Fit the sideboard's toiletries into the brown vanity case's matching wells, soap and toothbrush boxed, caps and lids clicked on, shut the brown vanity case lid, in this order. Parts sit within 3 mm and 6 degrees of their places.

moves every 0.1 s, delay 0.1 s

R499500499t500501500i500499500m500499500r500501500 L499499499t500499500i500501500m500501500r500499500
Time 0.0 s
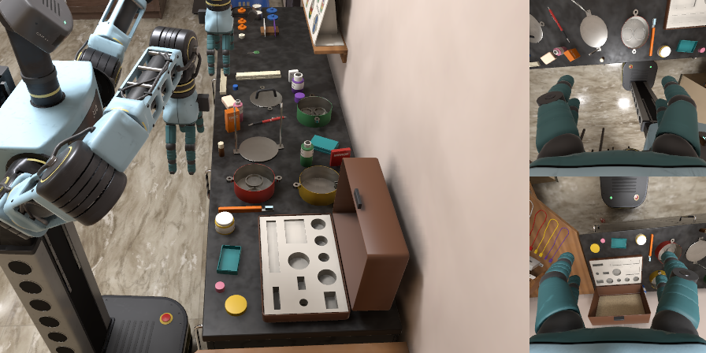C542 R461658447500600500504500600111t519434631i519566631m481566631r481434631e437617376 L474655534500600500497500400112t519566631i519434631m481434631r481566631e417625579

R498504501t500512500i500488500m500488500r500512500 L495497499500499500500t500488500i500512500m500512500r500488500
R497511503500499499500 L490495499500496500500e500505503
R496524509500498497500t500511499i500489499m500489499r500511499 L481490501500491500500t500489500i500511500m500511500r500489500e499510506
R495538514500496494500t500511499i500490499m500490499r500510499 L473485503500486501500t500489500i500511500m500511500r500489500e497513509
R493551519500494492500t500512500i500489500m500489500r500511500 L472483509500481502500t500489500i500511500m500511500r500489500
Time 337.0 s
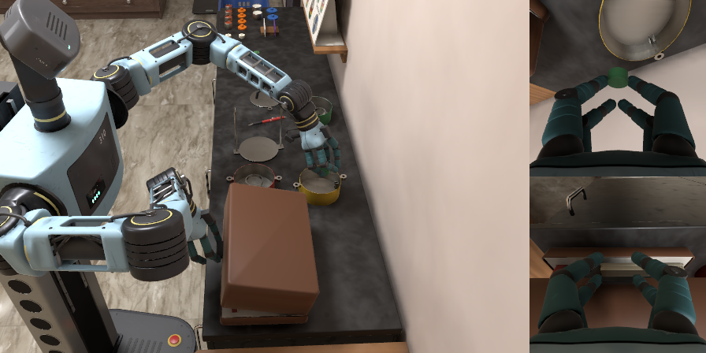C542 R469732440535594500497501600035t519474631i519526631m481529632r481469632e458646373 L545719500546585474549500587022t518519631i519481632m481490629r481508628e456656554

R501498500
R507499501501500499500
R514499501500500498500 L498499499
R520500501500500497500
R527501501500500497500
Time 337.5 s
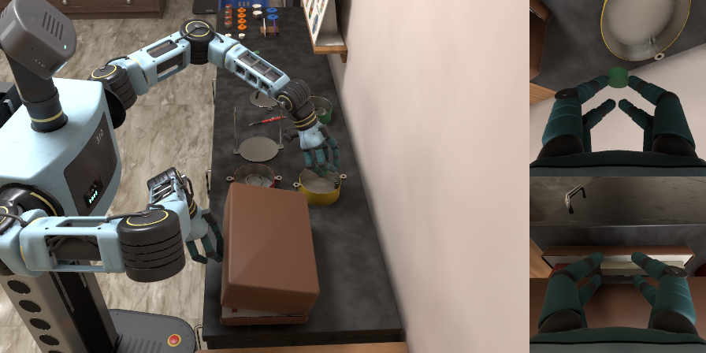C542 R470731440536593501497500600035t519474631i519526631m481529632r481469632e458646372 L544719500546585474549500587022t518519631i519481632m481490629r481509628e456656554

R530502501501500497500
R530502500
R528501500501500497500e500499501
R527501499500500497500
R526501500500500497500
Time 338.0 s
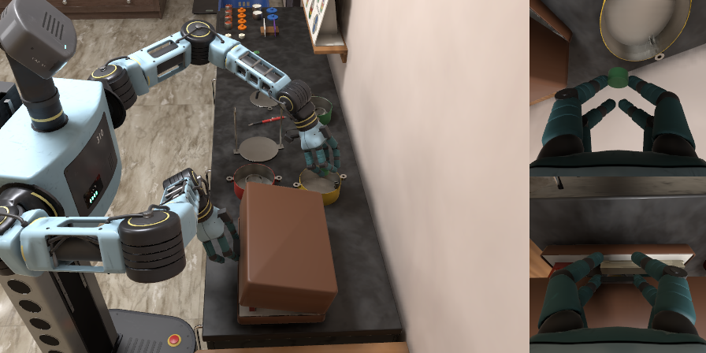C542 R480732441539592501497500600035t519474631i519526631m481529632r481469632e458646372 L545719500546585474549500587022t518519631i519481632m481490629r481509628e456656554

R525501500500500497500
R521501500
R516501499
hold
hold
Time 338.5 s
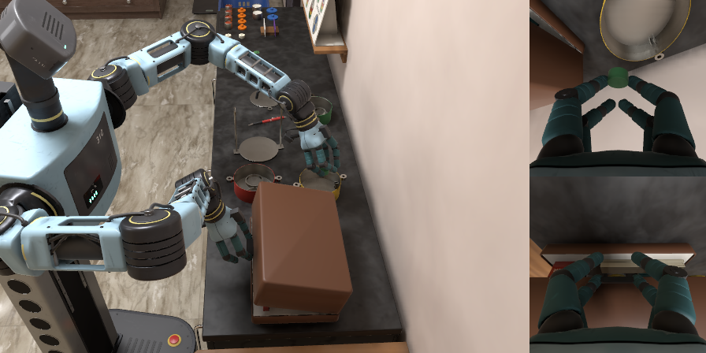C542 R487732441542591501497500600035t519474631i519526631m481529632r481469632e458647373 L545719500546585474549500587022t518519631i519481632m481490629r481509628e456656554

hold
hold
R505497499500500499500
R505492498
R507481498500501498500
R510471497501501497500
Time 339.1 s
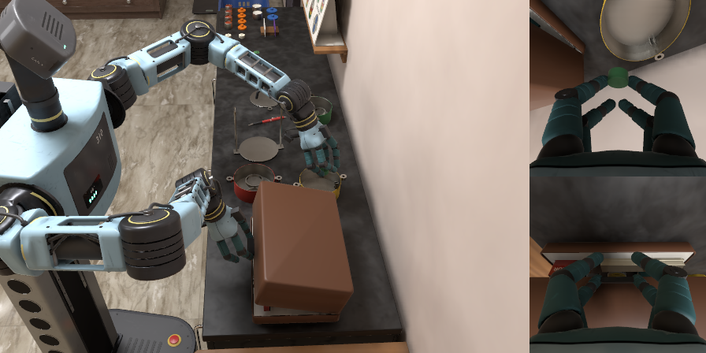C542 R488731441542591501497500600035t519474631i519526631m481529632r481470632e458646373 L545719500546585474549500587022t518519631i519481632m481490629r481509628e456656554

R517461497501501496500
R523456497500500496500
R530454498500500496500e493480497
R535455499500500496500
R540458499500501496500
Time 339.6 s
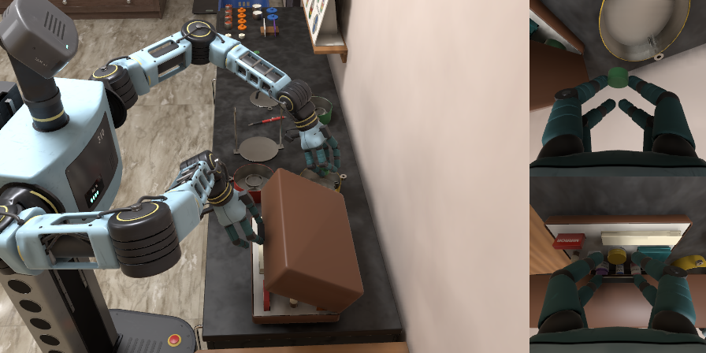C542 R495716441546589501497500600035t519474631i519526631m481530632r481471632e456639370 L545719501546585474549500587022t518519631i519481632m481490629r481509628e456656554

R543462499500501495500
R547466498500501495500
R549470498500501495500
R552475498500501495500
R552480498501500495500e506505518
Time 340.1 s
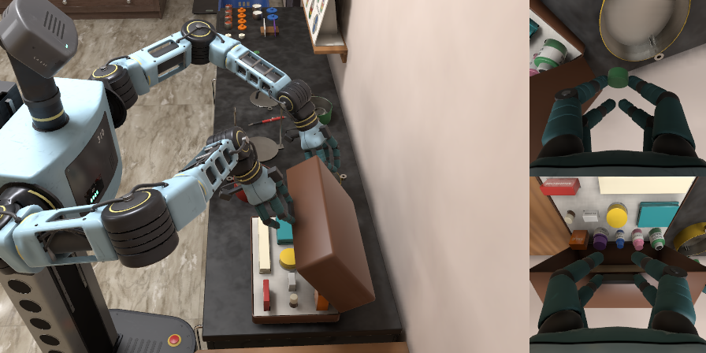C542 R513700442551586501497500600035t519474631i519526631m481530632r481471632e455636372 L545719501546585474549500587022t518519631i519481632m481490629r481509628e456656554

R550486498501500495500e506507519
R546490498e506509521
R540494498500501496500r500541482
R534497498500501496500
R525499497
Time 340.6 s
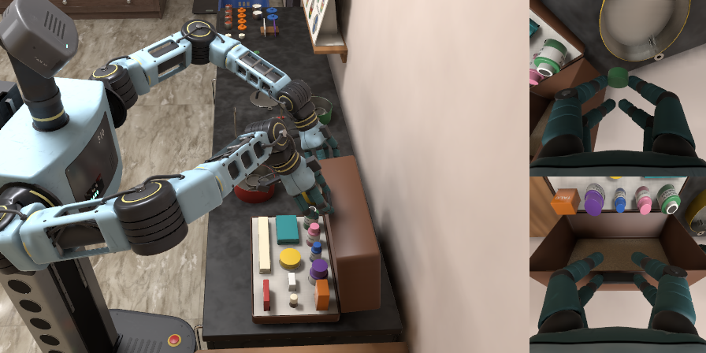C542 R534694442555584502497500600035t519474631i519526631m481530632r481471632e457639380 L545719501546585474549500587022t518519631i519481632m481490629r481509628e456656554

R516499497
R508499497
hold
hold
hold
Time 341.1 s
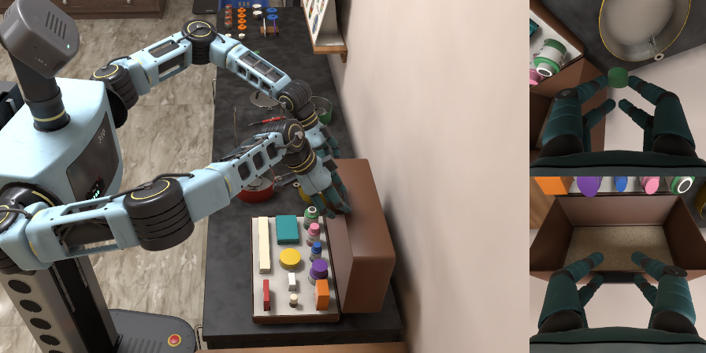C542 R541693443556583502497500600035t519474631i519526631m481531632r481471632e459642384 L545719501546585474549500587022t518519631i519481632m481490629r481509628e456656554

R499499497 L492498497500499500500e500496500
L483498494500498500500
L470496485500495501500
L460495476499492501500
L458493463499489501500t500492497i500511496m500501499r500499499
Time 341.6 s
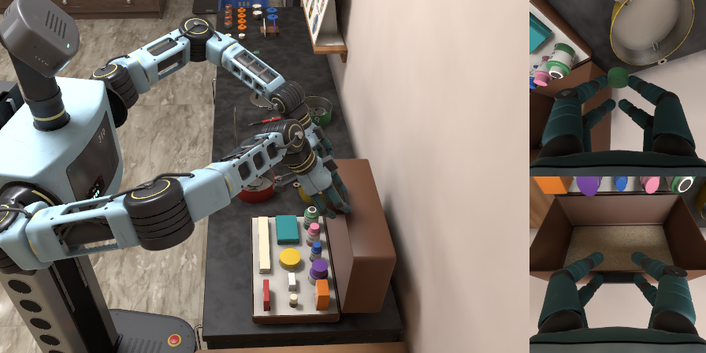C542 R541693443557582502497500600035t519474631i519526631m481531632r481471632e459641384 L539719498547585476546500589022t518519631i519481632m481490629r481509628e454654556

L463493453499487501500t500491497i500513495m500503499r500497499
L477495445499486501500t500490496i500515494m500504498r500495498
R500499497500500499500 L493500444498487501500t500489496i500518493m500506497r500494497e533492465
L509508453498489501500t500488496i500520492m500506497r500494497
L519513465498491501500t500487496i500522492m500507497r500493497
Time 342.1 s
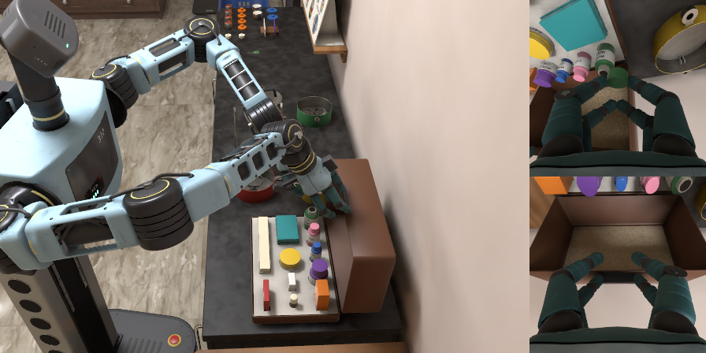C542 R541693442557582502497500600035t519474631i519526631m481531632r481471632e459642384 L529718478550585483529502596021t518518630i519481631m481492627r481505627e459652551

R499499497 L518514480i500522491
L512511490499497500500
L505506497i500521491r500494497
L502502499t500489496i500518493m500504498r500497498
L500500499t500493498i500512496m500498501r500502501
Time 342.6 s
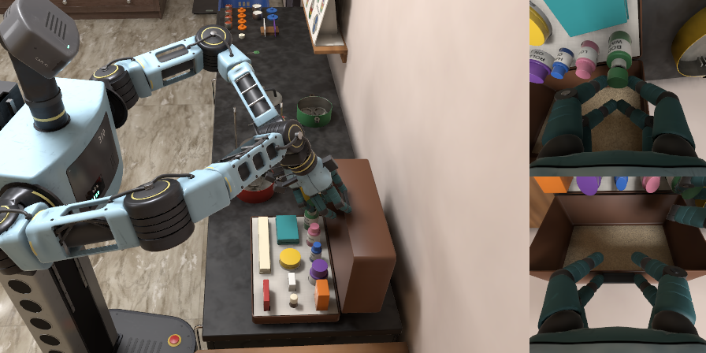C542 R541693442557582502497500600035t519474631i519526631m481531632r481472632e459642384 L535722472550585485522504597020t518518631i519481631m481493627r481505627e467653541

Lt500494498i500510496m500496501r500504501
hold
Lm500498501
Li500511497
hold
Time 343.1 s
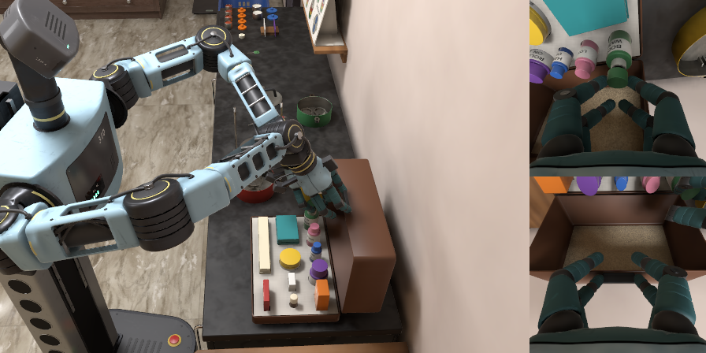C542 R541693442557582502497500600035t519474631i519526631m481531632r481472632e459642384 L535723472550585485522504597022t518518631i519480631m481489628r481509628e467653540

hold
hold
hold
L500500498
hold
hold
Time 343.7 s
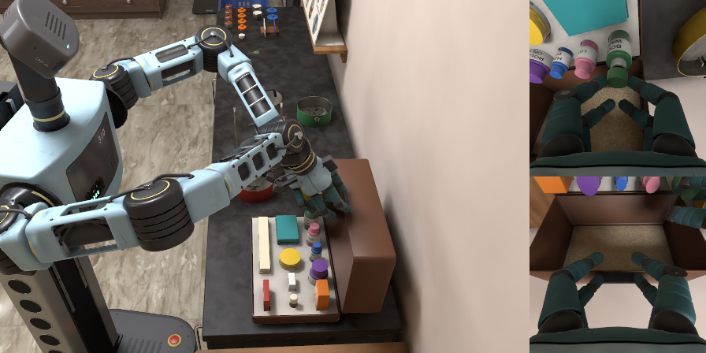C542 R541693442557582502497500600035t519474631i519526631m481531632r481472632e459642384 L536723471550585485522504597022t518518631i519480631m481489629r481509628e467653540

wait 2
L499500499
L499502500499500500500
L499505500
L499508500
L499510499
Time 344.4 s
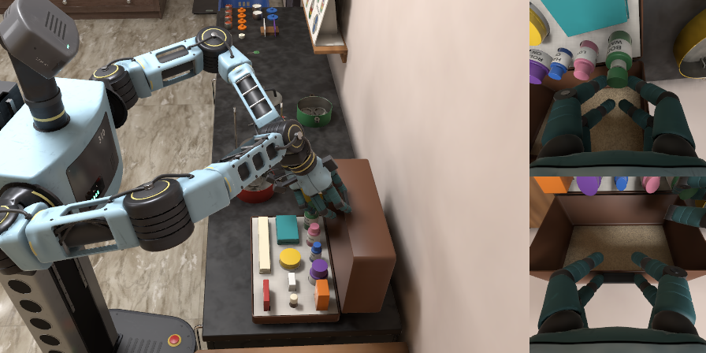C542 R541693442557582502497500600035t519474631i519526631m481531632r481472632e459642384 L536724472550585484522505597022t518518631i519480631m481489629r481509628e467654541

L499510498
L499507498
hold
hold
Li500513496m500501500r500499500
Lt500493498i500515495m500503499r500497499
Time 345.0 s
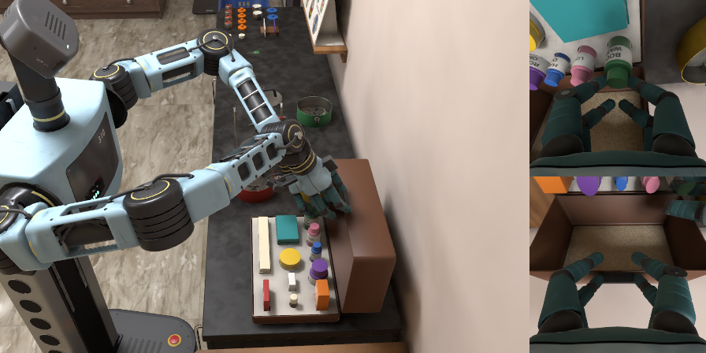C542 R541693442557582502497500600035t519474631i519526631m481531632r481472632e459642384 L536727472550585484522505597021t518518631i519480631m481489629r481509628e468655540

Lt500491497i500517494m500505498r500495498
Lt500490497i500518493m500506497r500494498
Lt500492497i500515495m500504498r500496498
Lt500497499i500505499m500501500r500501500
Lt500501500i500499500m500497501r500503501
L499500499t500503500i500496500m500495501r500505501
Lt500505500i500495500m500493501r500506501
Lt500507500i500494499m500488502r500513502
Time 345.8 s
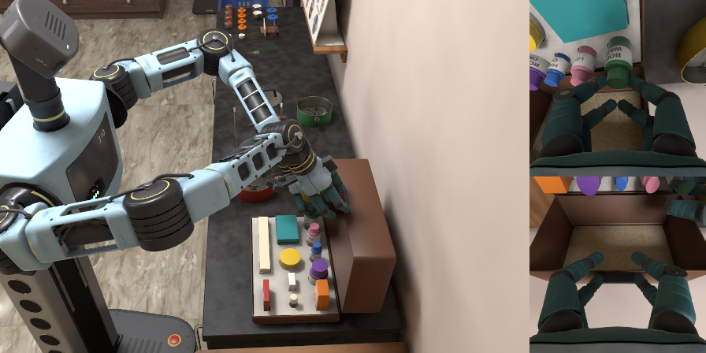C542 R541693442557582502497500600035t519474631i519526631m481531632r481472632e459642384 L536727472550585484522505597025t518520631i519479632m481490628r481508628e468655540

Lt500504500i500497499m500489502r500513502
Li500499500m500491502r500511502
L498498499m500494501r500507502
L498495499
L498491499
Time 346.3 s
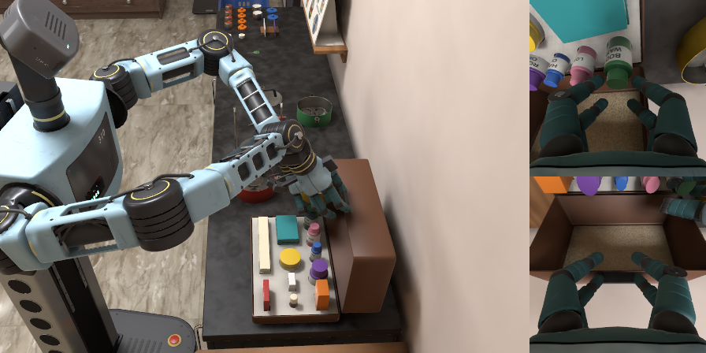C542 R541693442557582502497500600035t519474631i519526631m481531632r481472632e459642384 L536728472550585484522505597035t518525631i519474631m481477630r481523630e468655540

L499489499
L499489499r500501500
L499492499
hold
hold
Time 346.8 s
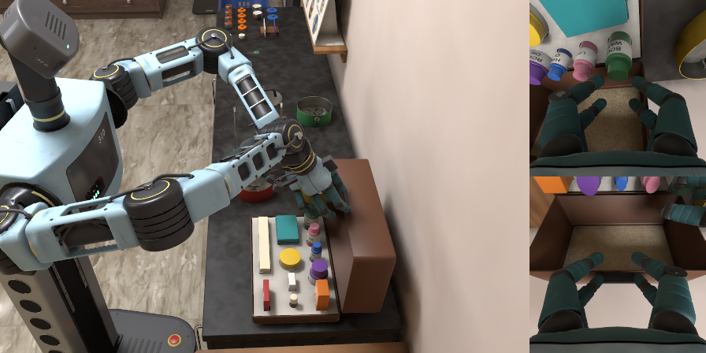C542 R541693442557582502497500600035t519474631i519526631m481531632r481472632e459642384 L536724472550585484522505597035t518525631i519475631m481475631r481525631e467654541

hold
L497496499501500501500t500496501i500506500m500504501r500495500
L495492499501500502500e500494499
L492486500502500505500t500495500i500506500m500504500r500495500e500490498
L489483501503500508500t500494500i500506500m500505500r500495500
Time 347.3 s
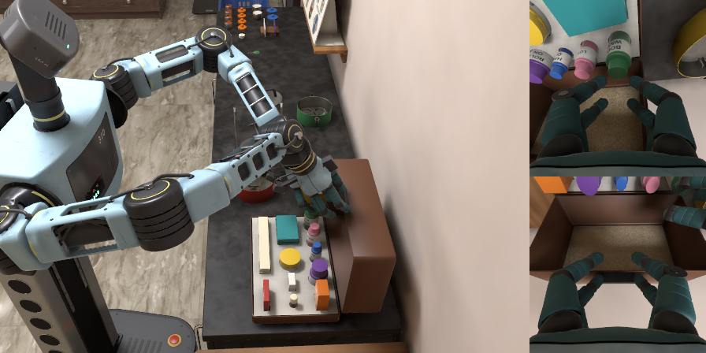C542 R541693442557582502497500600035t519474631i519526631m481531632r481472632e459642384 L535722472549586485522505597027t518522632i519479631m481478631r481521631e467654541

L485484501505500512500t500494500i500506500m500505500r500495500
L484488501505500514500t500495500i500506500m500505500r500495500
L485498501506500516500t500494500i500506500m500505500r500495500
L487508500506501516500t500494500i500506500m500505500r500495500
L490516499506501514500t500494500i500506500m500505500r500495500
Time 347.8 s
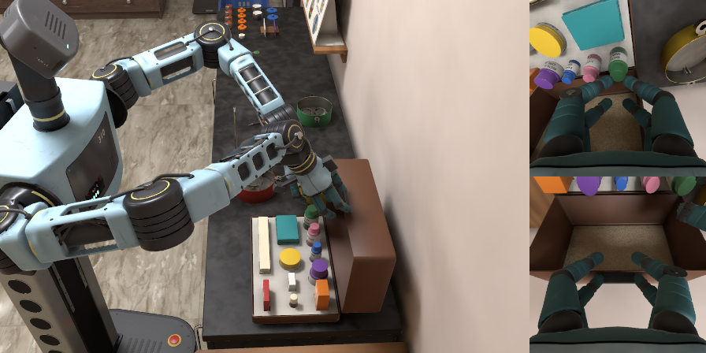C542 R541693442557582502497500600035t519474631i519526631m481531632r481472632e459642384 L529718473532594491521502598010t518513631i519487631m481485631r481514631e467650539

L494520499505501512500t500494500i500506500m500505500r500495500
L496517499504500508500t500494500i500506500m500505500r500495500
L498514499502500506500m500505500r500495500
L499510499m500505500r500495500
L499509499t500496498i500505498m500503499r500498499
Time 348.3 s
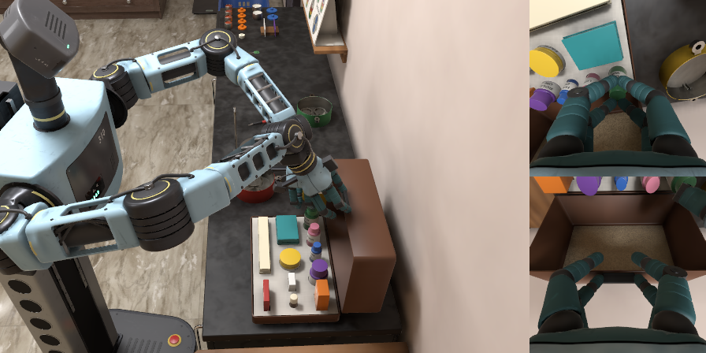C542 R541693442557582502497500600035t519474631i519526631m481531632r481472632e459642384 L527726473518598496522500598000t518506632i519493632m481492631r481507631e471652534

L499510499t500494498i500508497m500505498r500495498
L499513499
L499516500501500500500t500495498
L500517500
L500517500
